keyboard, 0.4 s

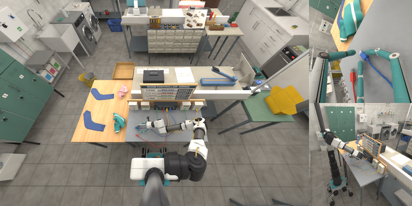R -193 1140 331, -84 54 1, 54 84 0, 31, tips 0 -22 200, 19 11 200, -19 11 199. Base. Head 0 60. Camera 2019, 0 87 49, 100 0 0

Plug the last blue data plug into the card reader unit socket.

> a4 f11
